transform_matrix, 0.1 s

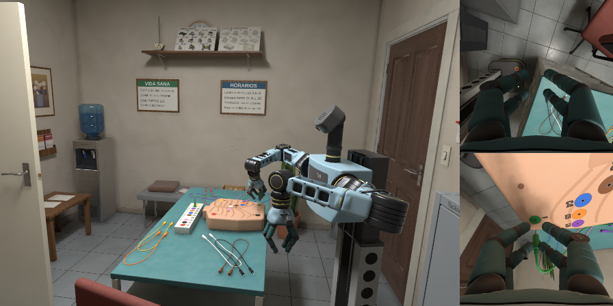R 287 -384 136, -24 -36 -90, 83 -56 0, 17, tips 18 -16 131, 19 16 131, -19 10 130, -19 -12 130. L 369 320 211, 0 10 -99, 100 0 0, 23, tips 19 19 131, 19 -20 131, -19 -20 131, -19 19 131. Base. Camera 650 1183 693, -12 -97 -19, -99 12 2
right matrix: 0.499 0.831 -0.245 0.287 0.749 -0.556 -0.361 -0.384 -0.436 -0.003 -0.900 0.136; gripper: 0.017; thumb: 0.018 -0.016 0.131; index: 0.019 0.016 0.131; middle: -0.019 0.010 0.130; ring: -0.019 -0.012 0.130
left matrix: -0.004 1.000 -0.002 0.369 0.995 0.004 0.101 0.320 0.101 -0.001 -0.995 0.211; gripper: 0.023; thumb: 0.019 0.019 0.131; index: 0.019 -0.020 0.131; middle: -0.019 -0.020 0.131; ring: -0.019 0.019 0.131
base: 0.000 0.000 0.000

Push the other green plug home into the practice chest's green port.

right matrix: 0.499 0.831 -0.245 0.287 0.749 -0.556 -0.360 -0.384 -0.435 -0.004 -0.900 0.121; middle: -0.019 -0.007 0.122; ring: -0.019 0.003 0.123
left matrix: -0.004 1.000 -0.002 0.368 0.995 0.004 0.101 0.320 0.101 -0.002 -0.995 0.211; thumb: 0.019 0.020 0.131; ring: -0.019 0.020 0.131
